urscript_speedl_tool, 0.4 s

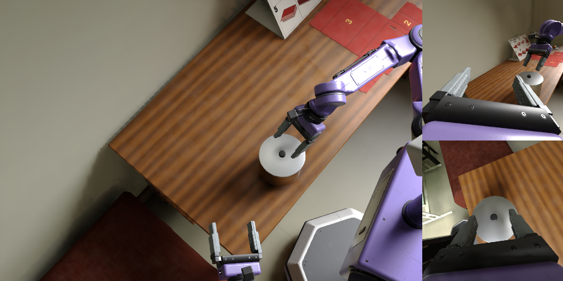R 130 1310 498, -51 79 -36, -58 0 81, 70. L -34 1177 225, -14 7 99, 92 39 10, 94. Camera 1495, -7 93 37, 100 7 0

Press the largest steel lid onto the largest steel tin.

speedl(in_tool([0.002, -0.002, -0.124, 0.00, 0.00, 0.00]), a=5) # right
rq_move(64) # right
speedl(in_tool([0.000, 0.000, 0.000, 0.00, 0.00, 0.00]), a=5) # left
rq_move(0) # left
